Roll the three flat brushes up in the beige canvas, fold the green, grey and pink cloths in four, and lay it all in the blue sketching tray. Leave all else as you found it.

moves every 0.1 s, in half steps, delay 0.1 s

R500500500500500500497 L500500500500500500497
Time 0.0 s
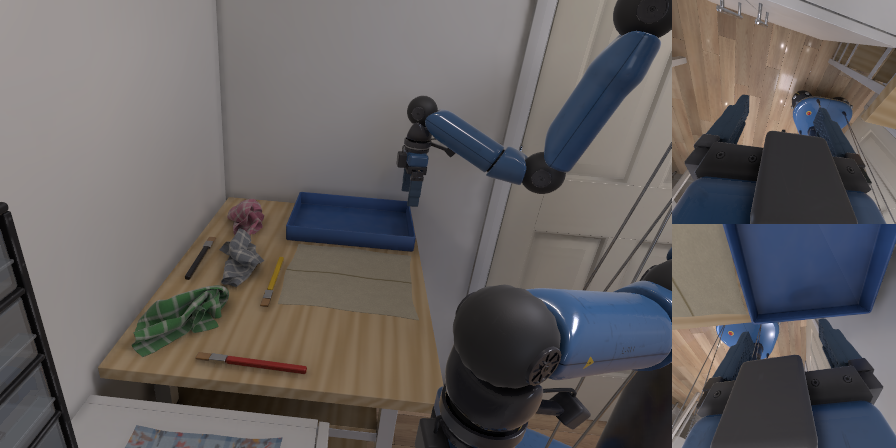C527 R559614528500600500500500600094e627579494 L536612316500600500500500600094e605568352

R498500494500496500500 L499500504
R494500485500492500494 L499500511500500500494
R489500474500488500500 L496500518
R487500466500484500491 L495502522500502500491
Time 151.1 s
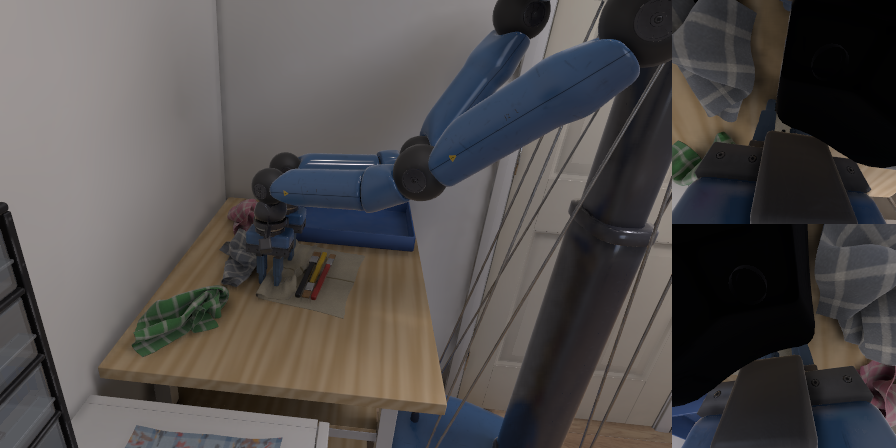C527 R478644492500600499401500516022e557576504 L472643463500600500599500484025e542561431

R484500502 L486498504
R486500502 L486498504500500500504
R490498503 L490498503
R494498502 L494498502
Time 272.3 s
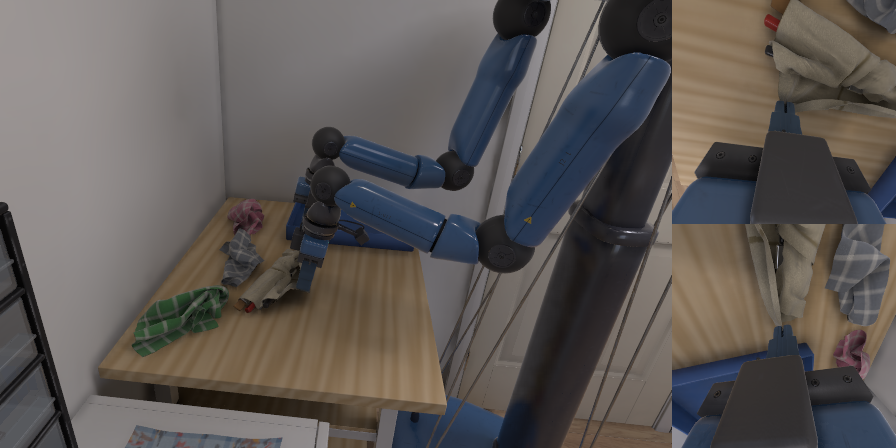C527 R491627496480598500402480501001e580586508 L493632444480598501509501600002e578585412

R528478497501506518500 L514466496503500518500
R528478497501508518500 L516464498503500518500
R528480497501508518500 L514464498501500518500
R526482497502506516500 L512468497500500516500
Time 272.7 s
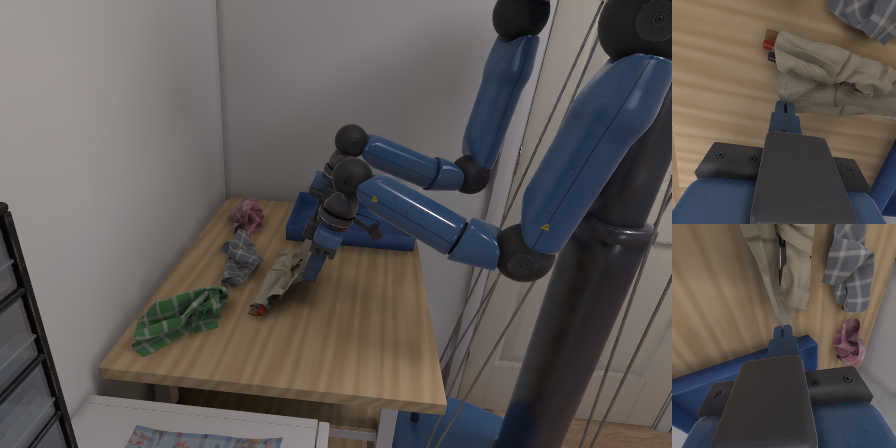C527 R497622495467594502406467506001e592588509 L496625443468595503509500600002e586587410

R518488497501504512500 L510478497501500512500
R510492497500504508500 L506486498502500508500
R504496499 L500492500501500504500
L500498500
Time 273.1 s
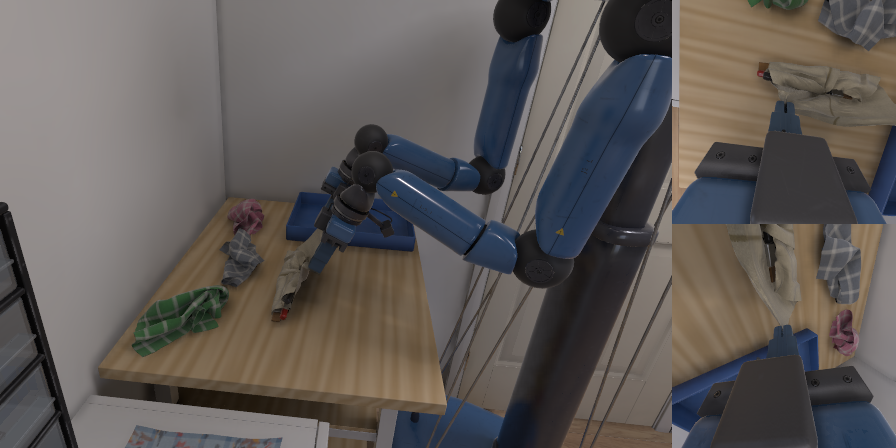C527 R501619495458591504410458509001e600588511 L498619443459591504509500600002e591587407

hold
hold
hold
R498494501 L498494499501500502500
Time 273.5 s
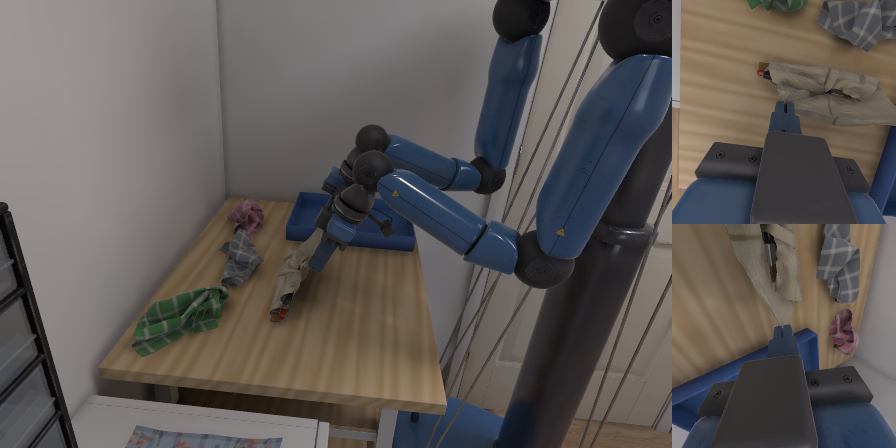C527 R501619495458591504410458509001e601588511 L498619443459591504509500600002e592587407

R494490500501500502500 L494490500
R490484501501500504500 L492484500501500502500
R488480501501500504500 L489480499499500502500
R488478501501500504500 L487478499499500504500
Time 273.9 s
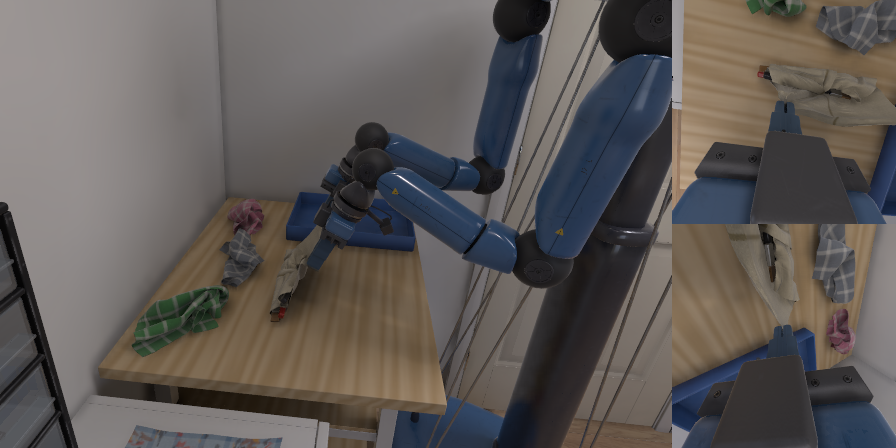C527 R500617495456590504411456509001e600588511 L497617442458590504509500600002e591587407

R488476501499500504500 L487476499501500504500
R490476501499500504500 L489474499501500504500
R494476500501500504500 L492476500502500506500
R496474501501500504500 L496476499
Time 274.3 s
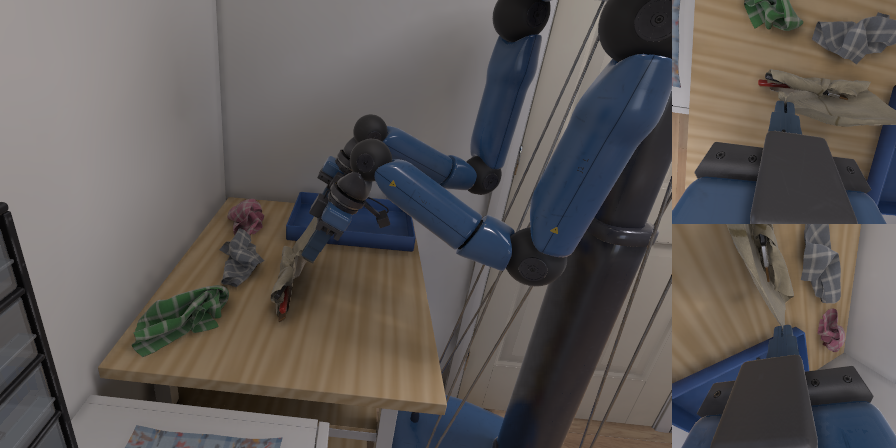C527 R497612495454589504412454509001e597588510 L494612442455589504509500600002e589587408

R498474501502500506500 L496474499499500504500
R500472500502500506500 L496472499500500506500
R500472500500500506500 L496470499502500506500
R499472502500500506500 L496472499502500506500
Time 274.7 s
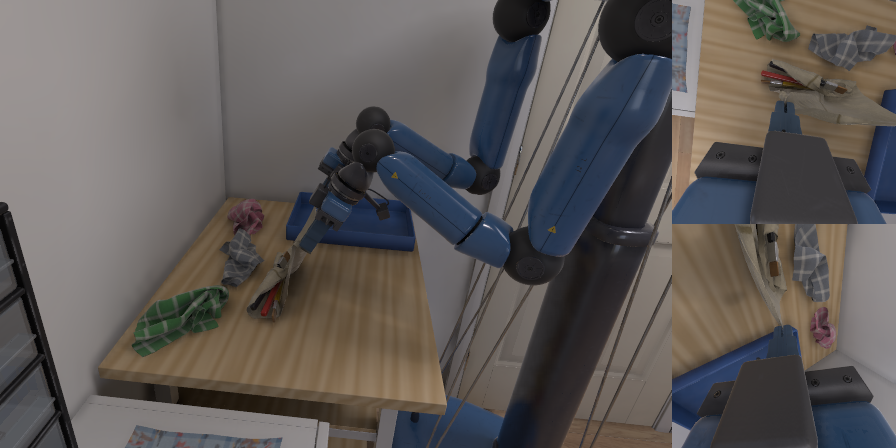C527 R497606495451587505414450508001e597588510 L493606442451587504509501600002e588587409

R499476502 L498476499500500506500
R500482500501500504500 L498480499
R500486500 L498488499501500502500
L498494501
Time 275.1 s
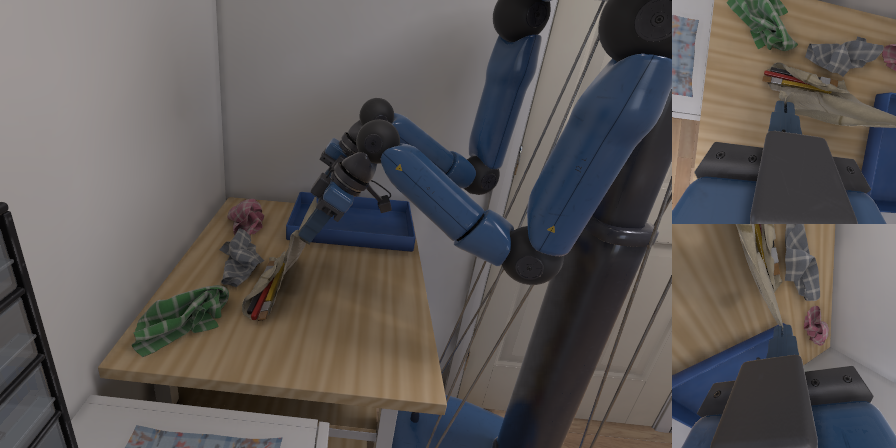C527 R496601495447585505416447508001e596588510 L492601442448585504510501600002e587587409

hold
hold
hold
hold
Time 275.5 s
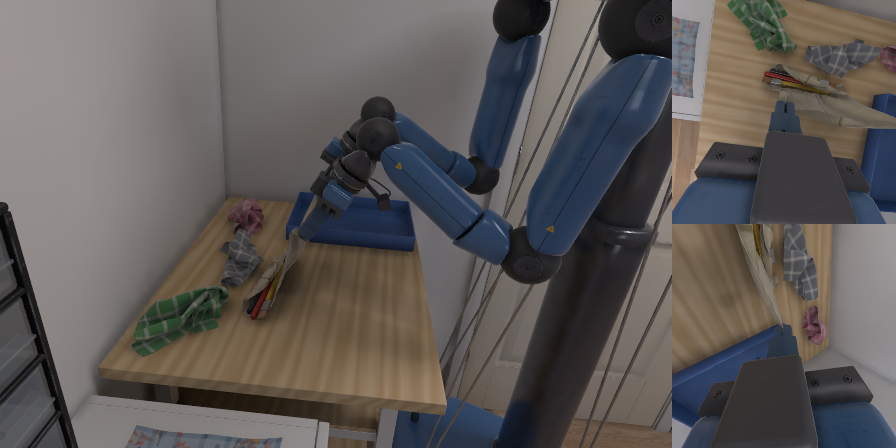C527 R496600495447585505416447508001e596588510 L492600442448585505510500600002e587587409

hold
R508504500499500498500 L510504497499500498500
R518510499499500496500 L520508497499500496500
R528514497500500494500 L528514497500500494500
R536518497500500492500 L532518498500500492500
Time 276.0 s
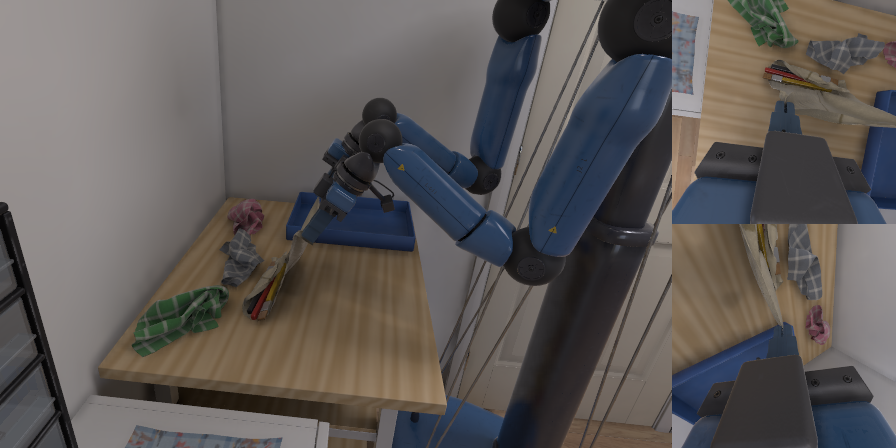C527 R499602495449586505415449508001e597588510 L495602441450586505510500600002e588587409

R540522496497500490500 L536522497499500490500
R541526498499500488500 L538524494499500488500
R538526496499500488500 L538528494499500488500
R536528497499500490500 L534528495499500488500
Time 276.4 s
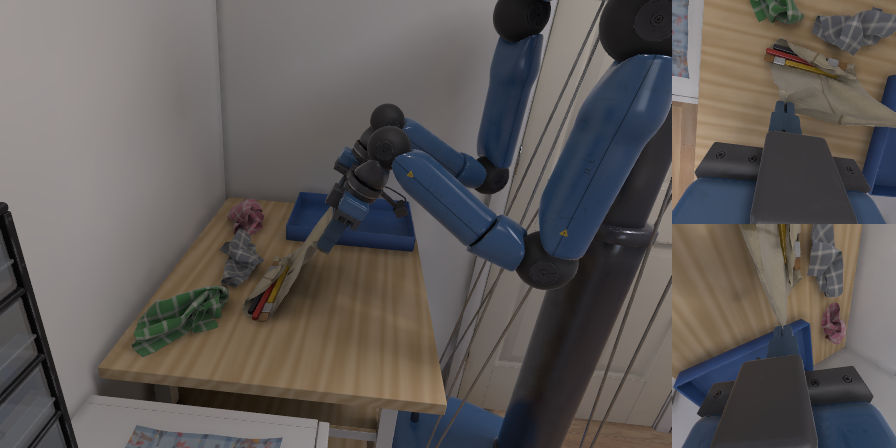C527 R508607495456590504411456509001e603588512 L503607440457590504510500600002e593588407

R534528495499500490500 L531528494497498490500
R532530496499500488500 L530530494497498490500
R530534496497500488500 L528532495499500488500
R528536497497500488500 L526536495499500488500
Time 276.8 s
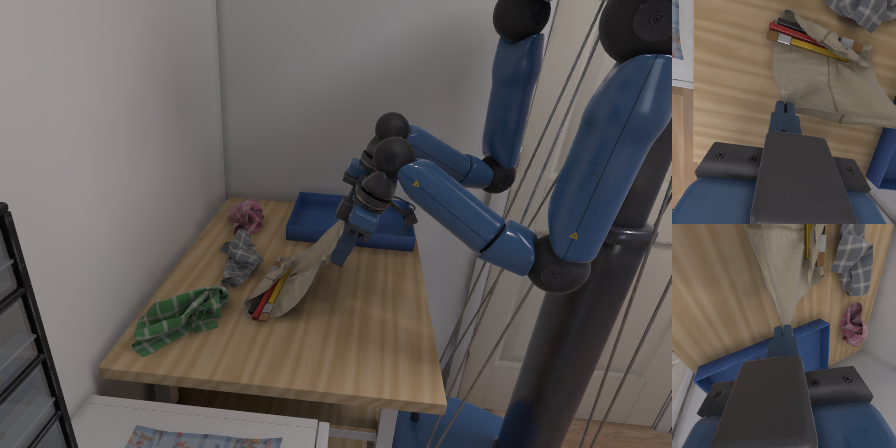C527 R515614494463593504407463509001e607588513 L509613439464593503509501600002e597588405

R528536495499500488500 L526538495499500488500
R528536495499500488500 L528536495499500488500
R530536494499500490500 L529536492499500488500
R531534494499500490500 L529532490499500490500
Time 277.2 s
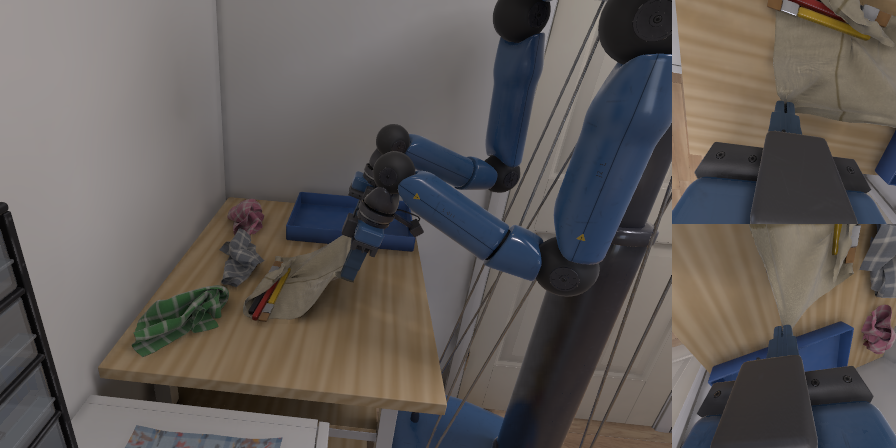C527 R521622493472596502405472509001e611587514 L515622438473596502509501600002e600588403

R533532491499500488500 L530530490499500490500
R534528489499500488500 L532528489499500488500
R536528486499500490500 L534528487499500488500
R538526486497500490500 L535526485499500490500
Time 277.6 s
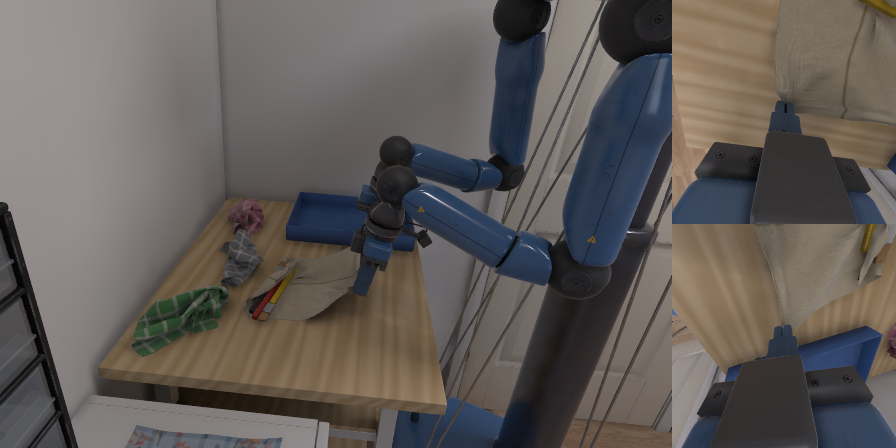C527 R528629491480598502403480509001e614587516 L522628436481598501509500600002e603588402

R537524484497500490500 L537524484499500490500
R539524484499500490500 L538524486499500490500
R539524484499500488500 L538524486499500490500
R538524486499500490500 L538522486497500490500
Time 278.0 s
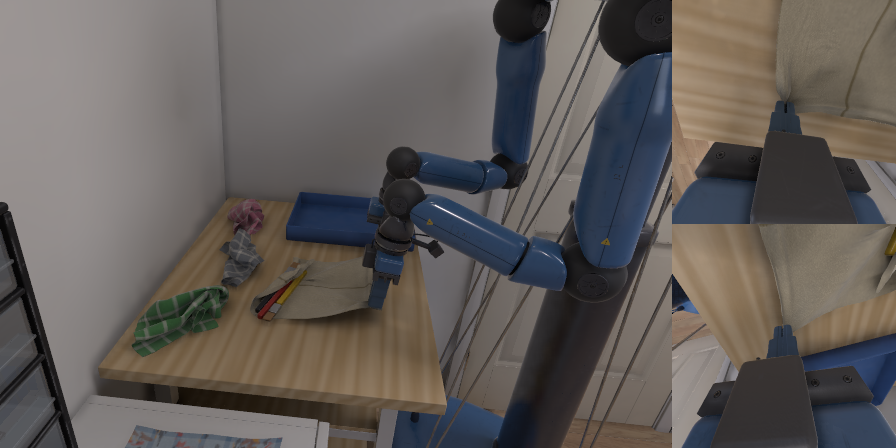C527 R537635487487599501401487510001e617586518 L531634433489599501509500600002e608587399

R538522486497500490500 L540522485497500490500
R542522487497500490500 L542524485499500490500
R542522487499500490500 L542522487500500492500
R540522487500500492500 L542520487500500492500
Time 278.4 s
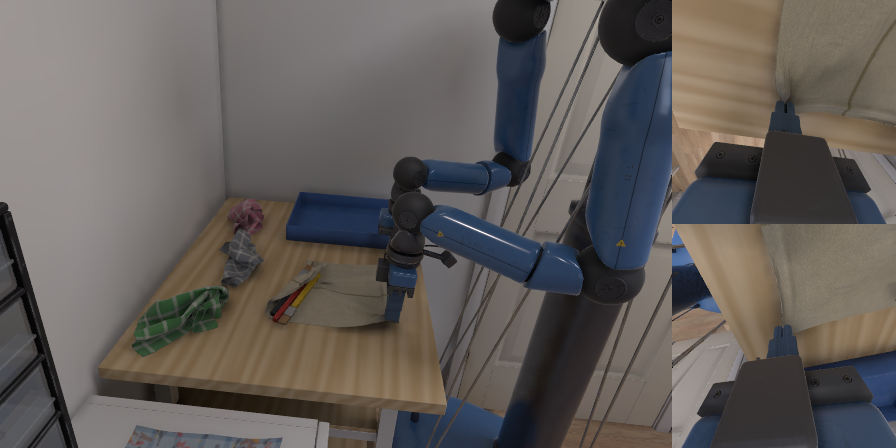C527 R546640484495600500401495510001e619585520 L539639430496600500509500600002e613587397

R535518491498500492500 L534516489500500492500
R526514495498500494500 L525514493
R515508496 L517510495499500498500
R510506497 L510506497
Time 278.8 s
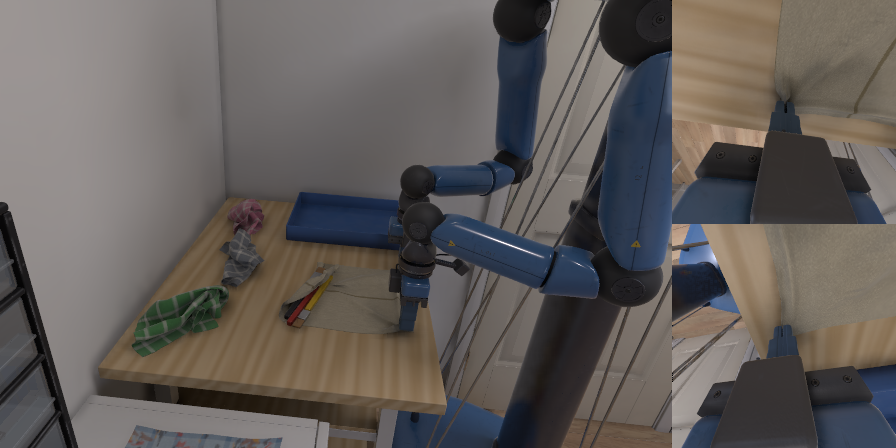C527 R552644483499600500400499510001e621585523 L546643428500600500509500600002e618586395

L504504499
R504504501
L502500499
hold
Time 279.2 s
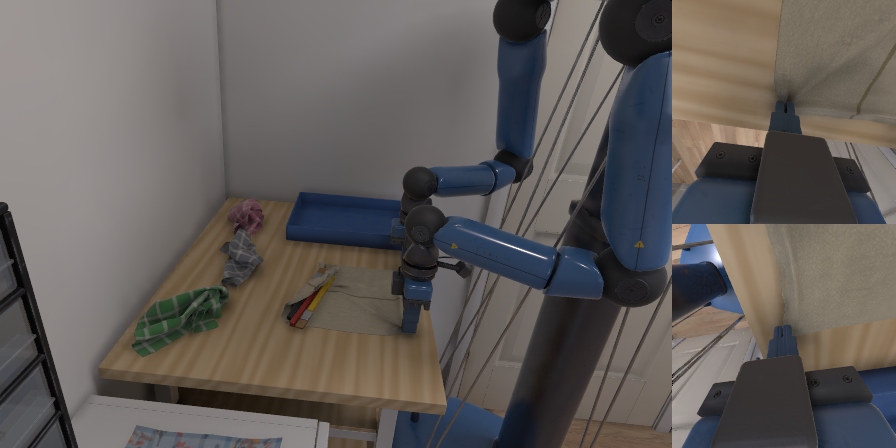C527 R554644482500600500400500510001e622584524 L547644427501600500509500600002e619585394

hold
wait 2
R500502500500500500510 L500502500
R500502500500500500511 L500504500
L500506500
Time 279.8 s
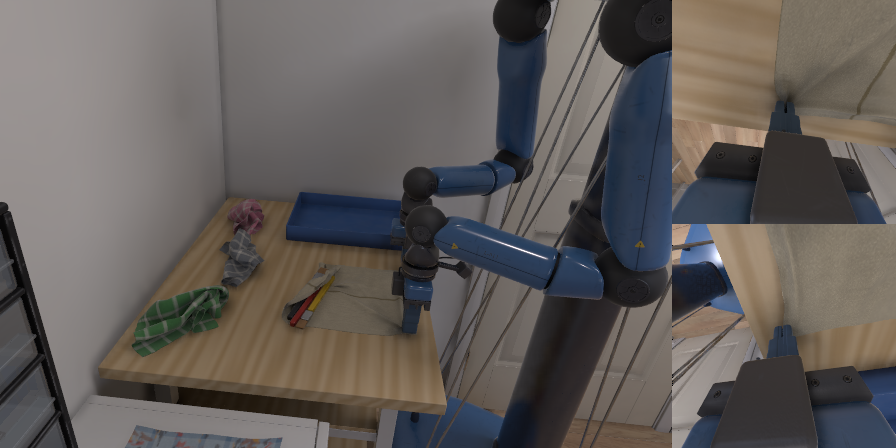C527 R554644482499600500400499510001e622584524 L547644427501600500509500600002e620585394

L500506500500500500510
L500502500500500500506
R502498499 L499500498500500500509
R504498499 L499500496
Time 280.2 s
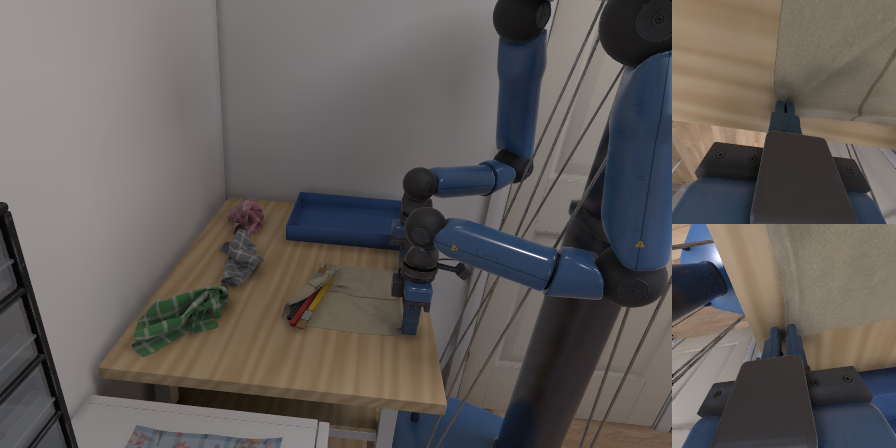C527 R554645482500600500400500510012e622584524 L547645427500600500509500600002e620585394

R506500498 L500500494500500500510
R508500500 L500500494
R508500500 L500500494500500500513
R508500500 L500500492
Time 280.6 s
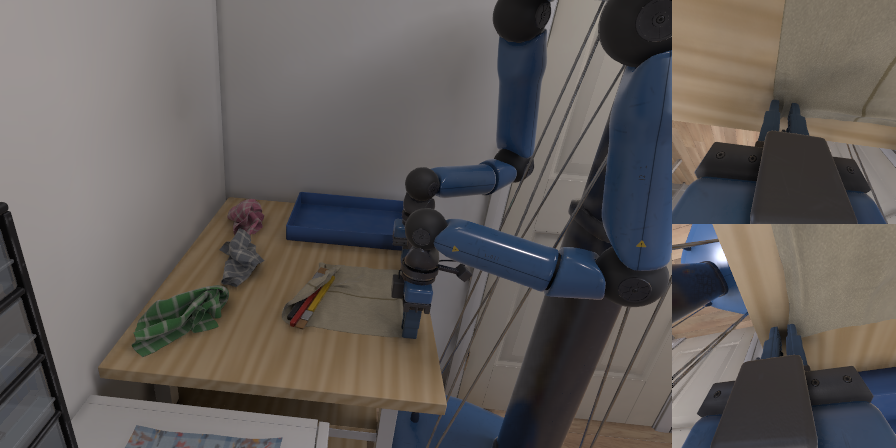C527 R555644482500600500400500510012e623584525 L547645426500600500509500600021e620585394

R508500500 L500500492500500500505
R508500500 L498500492
R508500498 L498500494500500500506
L498500494
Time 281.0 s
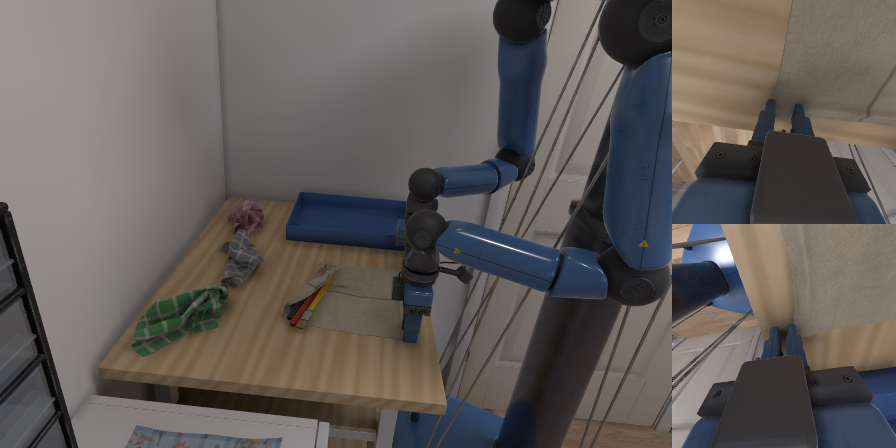C527 R557645482500600500400500510012e624584526 L547645424500600500509500600032e621585395

R502498499 L500498494
R502486499 L501484496
R500474500 L499470498
R498466501 L498462499
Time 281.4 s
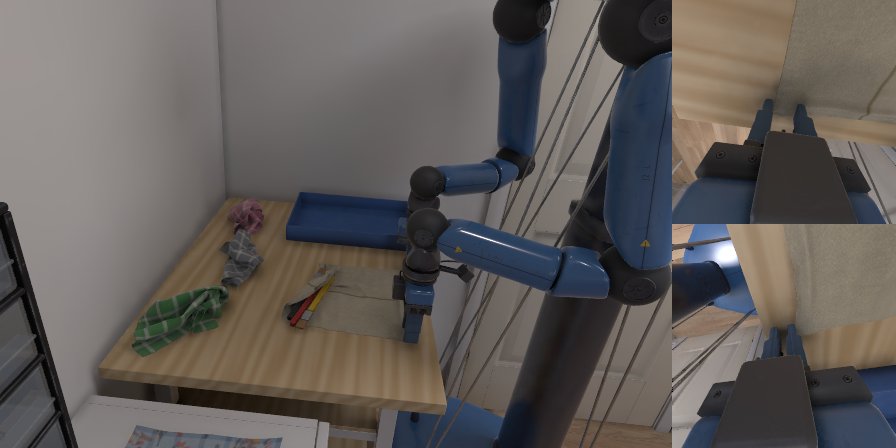C527 R557642482500600500400500510012e624583527 L547643423501600500509500600032e621585395

R496464501500500500503 L498460499500500500497
R494472500 L496468499500502500500
R492484500 L494480502500504500500
R489488499500502500500 L490488503500508500500
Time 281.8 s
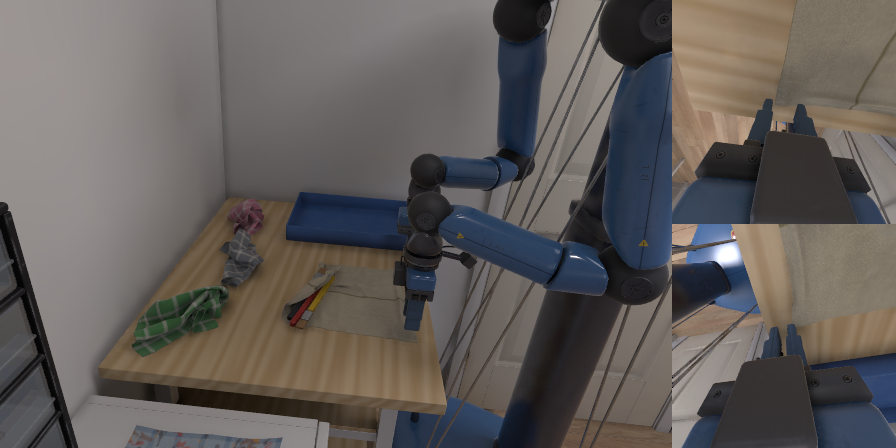C527 R556636482499600500400499510012e623584526 L546635423500600500511500599032e621585395

R485488498500502500505 L485490504499512498500
R481488499500502500500 L480490503499516498496
R477490498500502500500 L476490504500520500494
R474490496500502500500 L473490507500522500500
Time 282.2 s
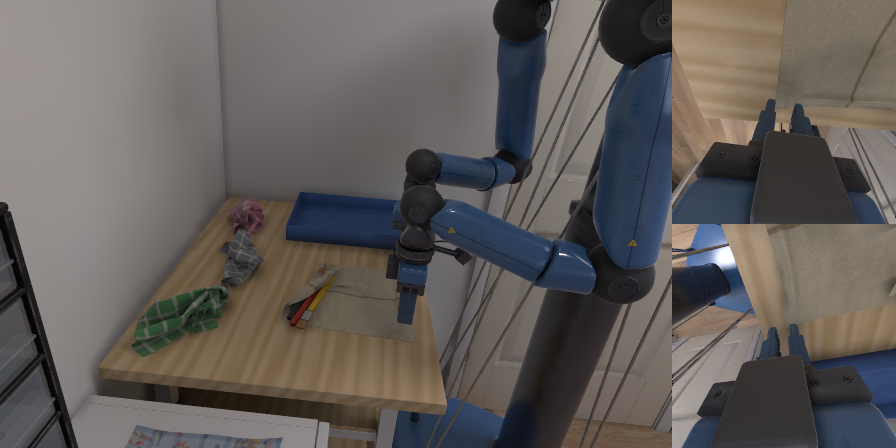C527 R553633482499600500401499511017e621585524 L543633424501600500521500598023e617586397

R472490497500504500503 L471490508500524500500
R470492497500504500500 L469492506500526500500
R468492496500504500500 L467492507500528500495
R468492496 L463492510500532500500
